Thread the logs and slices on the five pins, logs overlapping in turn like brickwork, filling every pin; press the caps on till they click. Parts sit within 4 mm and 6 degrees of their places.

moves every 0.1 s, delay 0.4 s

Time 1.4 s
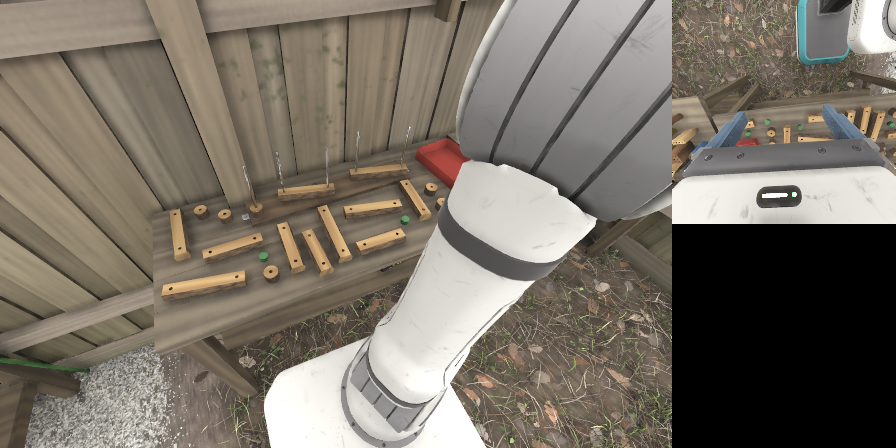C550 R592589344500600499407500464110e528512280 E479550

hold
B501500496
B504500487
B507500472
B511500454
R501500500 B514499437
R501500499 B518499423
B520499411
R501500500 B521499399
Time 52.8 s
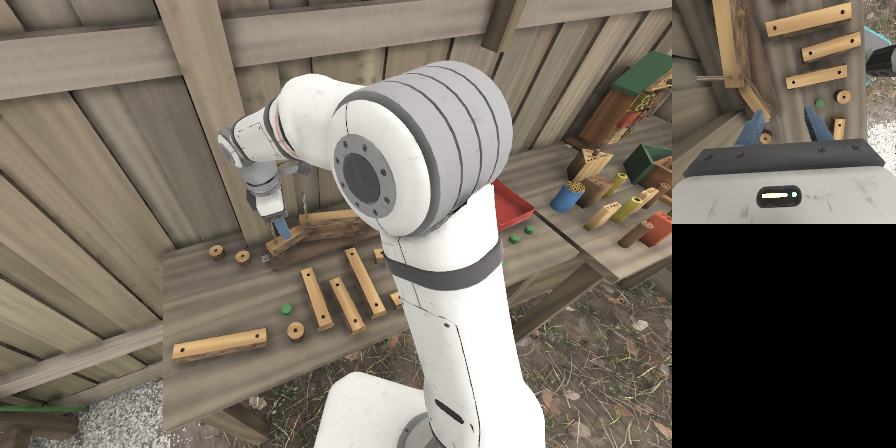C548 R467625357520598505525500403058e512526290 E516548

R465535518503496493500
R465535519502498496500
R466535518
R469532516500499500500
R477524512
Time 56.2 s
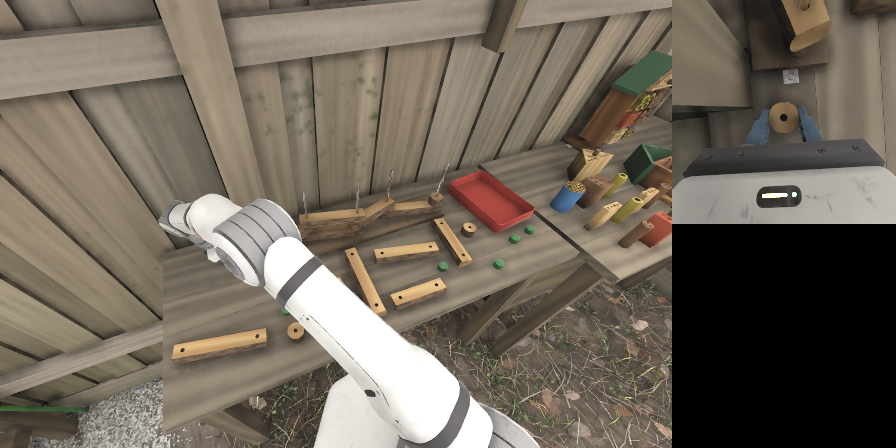C548 R431671370540590516537500407039e471575309 E516548

R516448488
R518449486
R521450486
R523450488
R526454496
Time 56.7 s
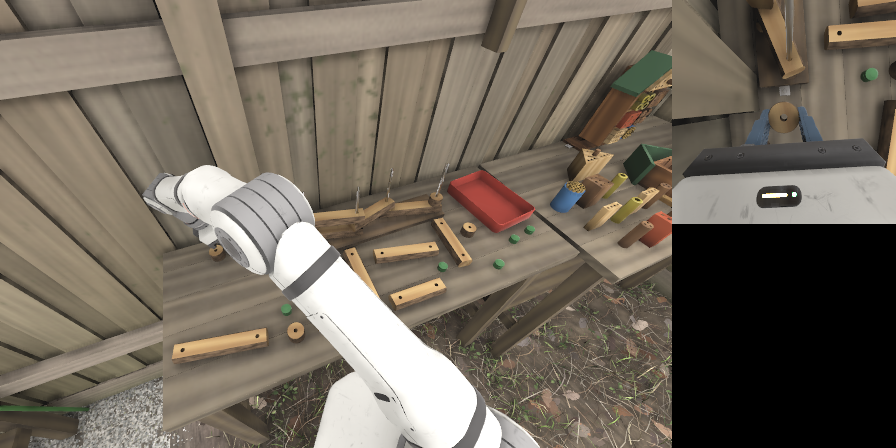C548 R435648367539591516537500407039e477561304 E516548

R528460504
R529473517
R527486526
R520496526
R512501519
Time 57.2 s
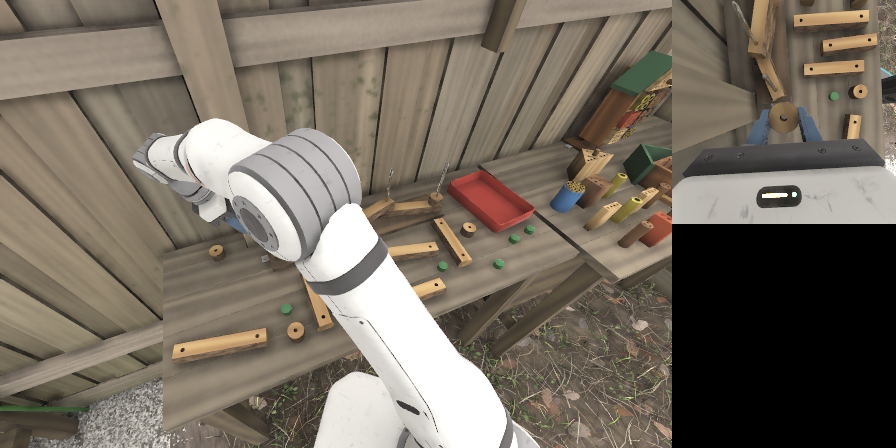C548 R446623362539591516537500407039e489542296 E516548

R505501509
hold
hold
hold
R500504500
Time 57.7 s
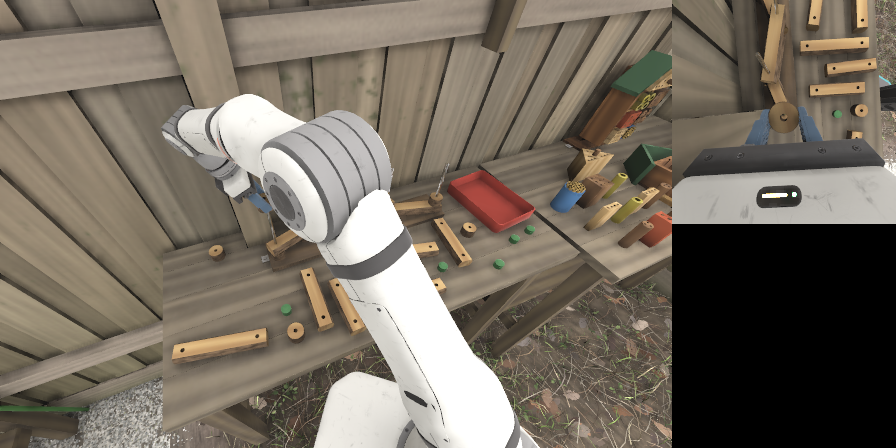C548 R457618372540590515537499407039e496539299 E516548

R500508500
R500510500
R500509500
R500510500
R500514500
R500523500
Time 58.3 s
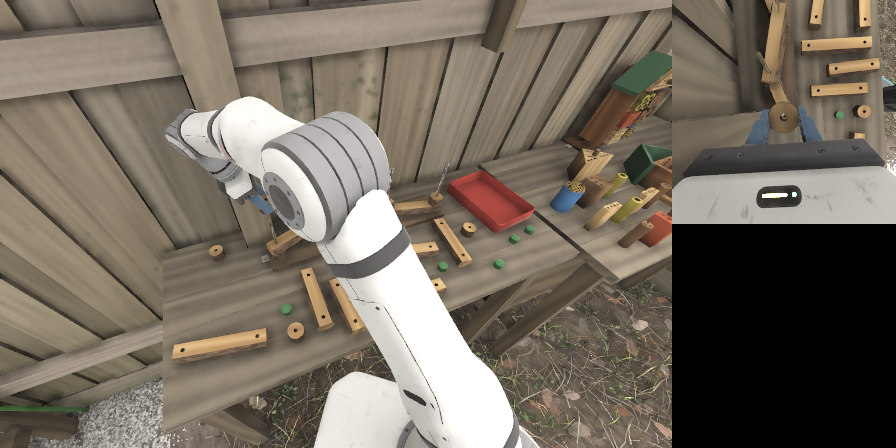C548 R457620373540590515537500407039e495540300 E516548

R500533500
R500540500
R500543500
R500543500
R500541499
